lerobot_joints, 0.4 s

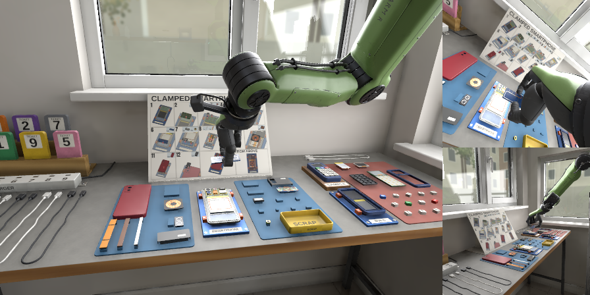R joints -22 44 126 -111 107, 281 -430 162, -1 -9 -100, -4 -99 9, 11, tips 18 28 107, 18 64 107, 6 45 63, -10 43 56. Torso joints 804. Base. Camera 383 94 375, -16 -93 -32, -99 17 2
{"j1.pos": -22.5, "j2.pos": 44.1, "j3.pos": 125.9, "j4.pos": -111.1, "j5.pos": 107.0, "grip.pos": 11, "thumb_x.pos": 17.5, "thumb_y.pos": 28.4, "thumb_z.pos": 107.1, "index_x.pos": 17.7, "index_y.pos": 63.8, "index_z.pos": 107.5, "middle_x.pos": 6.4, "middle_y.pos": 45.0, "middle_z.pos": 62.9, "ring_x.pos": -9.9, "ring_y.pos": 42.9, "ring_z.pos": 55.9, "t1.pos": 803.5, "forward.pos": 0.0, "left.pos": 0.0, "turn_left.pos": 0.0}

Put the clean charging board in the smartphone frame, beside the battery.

{"j1.pos": -22.2, "j2.pos": 44.5, "j3.pos": 126.8, "j4.pos": -112.3, "j5.pos": 107.0, "grip.pos": 0, "thumb_x.pos": 17.5, "thumb_y.pos": 34.9, "thumb_z.pos": 103.6, "index_x.pos": 18.7, "index_y.pos": 57.9, "index_z.pos": 105.0, "middle_x.pos": 6.4, "middle_y.pos": 45.0, "middle_z.pos": 62.8, "ring_x.pos": -9.8, "ring_y.pos": 43.0, "ring_z.pos": 55.8, "t1.pos": 755.7, "forward.pos": 0.0, "left.pos": 0.0, "turn_left.pos": 0.0}
